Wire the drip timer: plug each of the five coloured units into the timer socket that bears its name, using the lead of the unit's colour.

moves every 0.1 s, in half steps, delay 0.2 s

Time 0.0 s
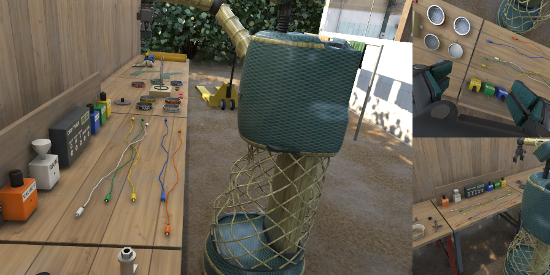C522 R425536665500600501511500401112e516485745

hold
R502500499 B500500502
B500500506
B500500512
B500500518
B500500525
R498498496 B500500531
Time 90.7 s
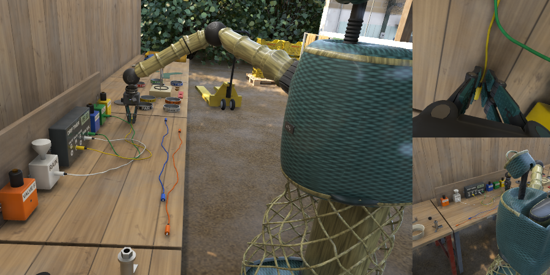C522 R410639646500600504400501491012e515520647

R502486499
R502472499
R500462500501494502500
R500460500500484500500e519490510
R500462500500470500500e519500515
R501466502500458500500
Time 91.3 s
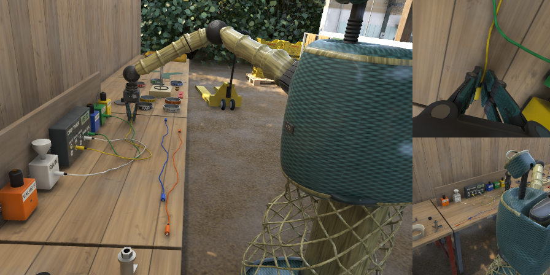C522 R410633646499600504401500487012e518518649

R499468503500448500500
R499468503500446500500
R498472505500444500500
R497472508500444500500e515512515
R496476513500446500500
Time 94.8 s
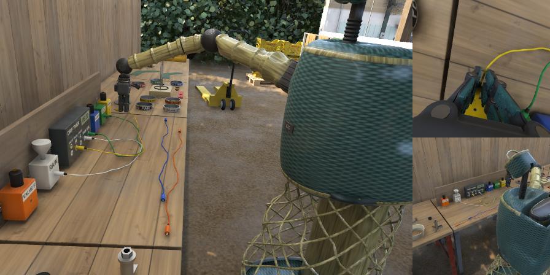C522 R396629658498600500504500400012e511528646

hold
hold
hold
hold
hold
R502494495
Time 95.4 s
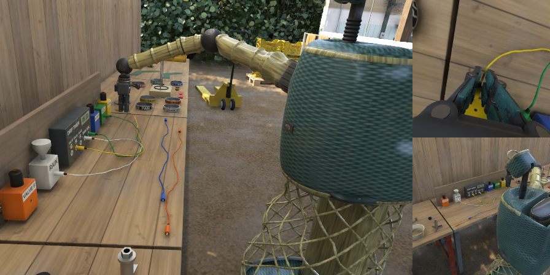C522 R396629658498600500504500400012e511528646

hold
R502496495
hold
hold
hold
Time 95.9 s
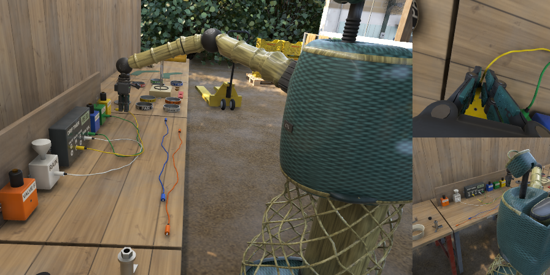C522 R396628658498600500504500400012e512527646

R503498496
hold
hold
hold
hold
hold
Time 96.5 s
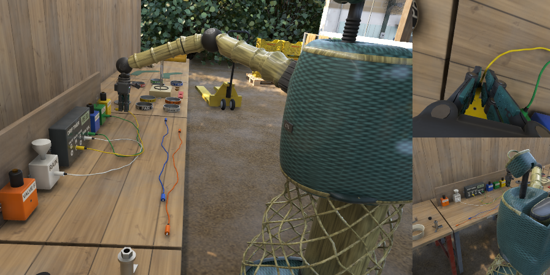C522 R396628658498600500504501400012e512527647

hold
R502502499
hold
R500502500
hold
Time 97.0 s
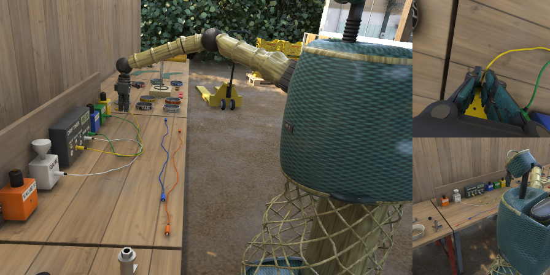C522 R396628658498600500504500400012e512527646

R502500499
hold
hold
hold
hold
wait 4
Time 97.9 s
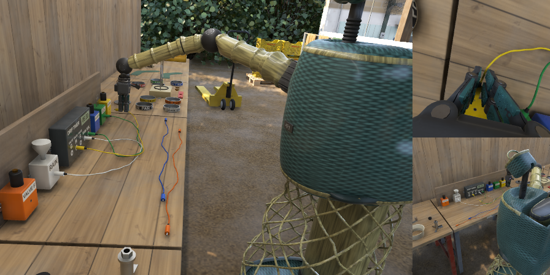C522 R396628658498600500504500400012e511528646

hold
R503496496
hold
hold
hold
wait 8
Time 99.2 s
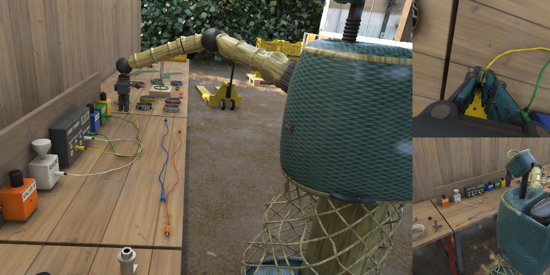C522 R396628658498600500504500400012e512527647

hold
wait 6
R493500495
R485498492
R482498491
R484498490
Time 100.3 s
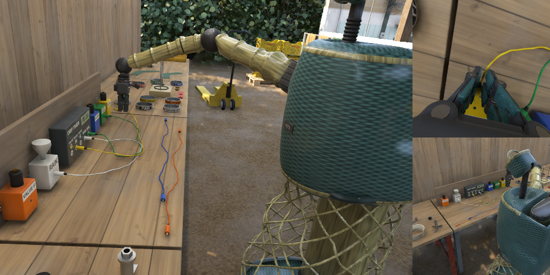C522 R395628657498600500504500400012e511528646

R486496491
R490498494499500503500
R491500496e492520497
R490498498e488522495
R490498498
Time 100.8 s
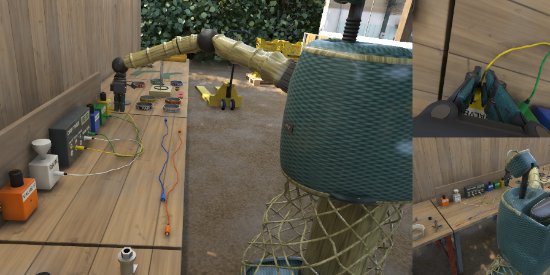C522 R391628656497600500504500400012e507528642

R488500499
R488500499
R487500500
R484500499
R482500500
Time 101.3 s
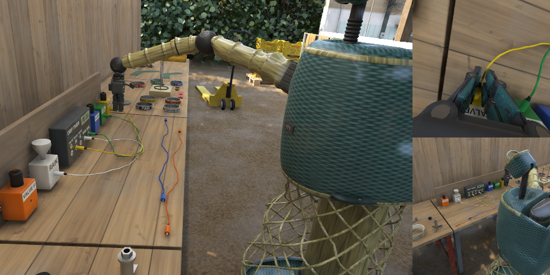C522 R389628655498600500505500400012e504531640

R485500501
R485498501
R484498499
R483498498502502504500
R484498499
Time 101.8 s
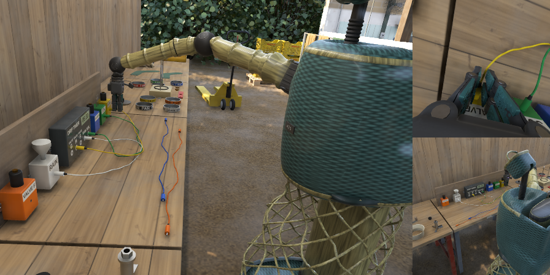C522 R388628655499600499505499400013e503533639

hold
R487496500
R491496500
R497498499
R501496497
R504496498
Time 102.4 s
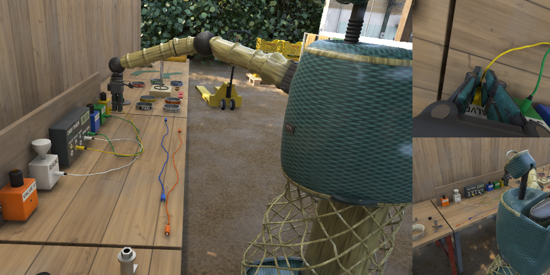C522 R388628655499600500505500400012e502532639

hold
hold
R503496496500500500512
R504496498
hold
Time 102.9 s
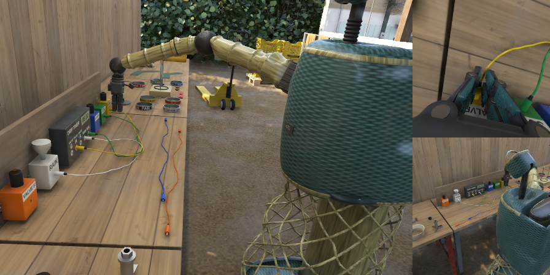C522 R388628655497600500505500400012e504531640

R502496495
R506490495
R515478494
R529466496
R546456497500502500500
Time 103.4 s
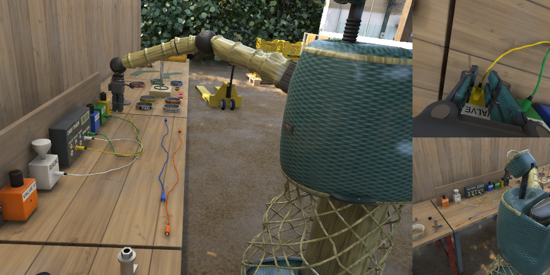C522 R389627656497600500504500400025e506529642

R559456496500512500518e562480549
R571464497500524500500
R572478496499538498525
R570490495499548498500
R565500495499554498500
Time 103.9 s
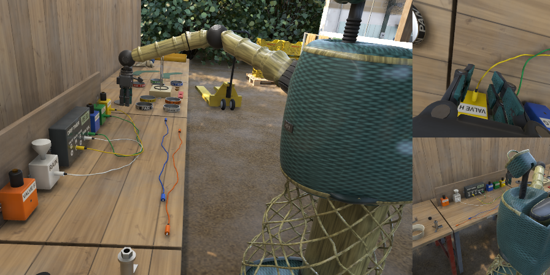C522 R402617656496600501495501400043e520522652

R564504498499558498500e555512537
R562506497499558498500e555522537
R563508496497558499500e554522535
R563508494499556498500e555522532
R563508494499556498500e555532532
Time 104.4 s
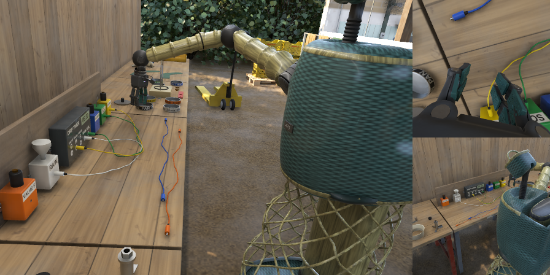C522 R420616656497600502447500415056e537522663

R558508495499554498500e552544531
R554508495499548498500e550560530
R547508496499544498500e552592531
R546510494500540500500e555624528
R546512494502536499500e550640522
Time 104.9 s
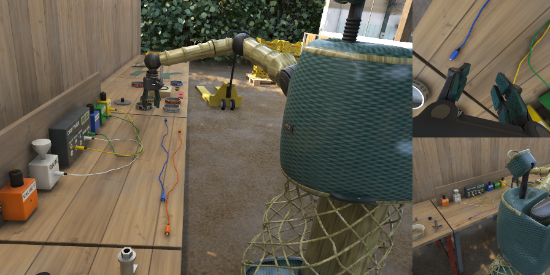C522 R436618656498600503412499453056e553533673

R549512495502536499500e548638511
R556524500501528497500e549612504
R558526499501520497500e551576503
R546530497499512498500e542540503
R528526497e524508503
